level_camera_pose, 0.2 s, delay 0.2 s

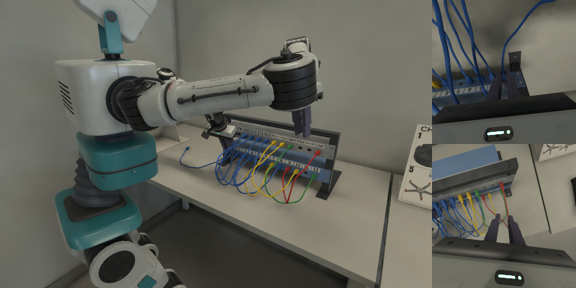R 282 250 748, 23 97 12, 48 0 -88, 23. L 65 450 1047, 29 87 40, -80 -1 59, 13. Base. Camera 530, 0 36 93, 100 0 0
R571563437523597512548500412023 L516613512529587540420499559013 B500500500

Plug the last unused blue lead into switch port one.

L516612512530586540420500559028
